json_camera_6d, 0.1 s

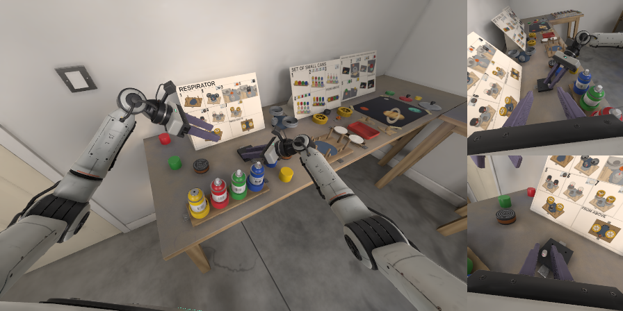R 60 -10 715, -69 9 72, 54 -60 59, 30. L -78 -85 576, 72 21 66, 41 64 -65, 63. Base. Head 6 45. Camera 533, 0 -71 -71
{"right": {"position": [0.060, -0.010, 0.715], "rotation": [-0.484, -0.798, -0.360, 0.542, -0.596, 0.593], "gripper": 0.030}, "left": {"position": [-0.078, -0.085, 0.576], "rotation": [0.560, -0.737, -0.379, 0.408, 0.643, -0.648], "gripper": 0.063}, "base": [0.000, 0.000, 0.000], "head": [0.102, 0.783]}

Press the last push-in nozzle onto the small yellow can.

{"right": {"position": [0.060, -0.010, 0.715], "rotation": [-0.486, -0.797, -0.359, 0.543, -0.597, 0.591], "gripper": 0.000}, "left": {"position": [-0.078, -0.085, 0.576], "rotation": [0.560, -0.737, -0.379, 0.408, 0.643, -0.648], "gripper": 0.063}, "base": [0.000, 0.000, 0.000], "head": [0.101, 0.782]}
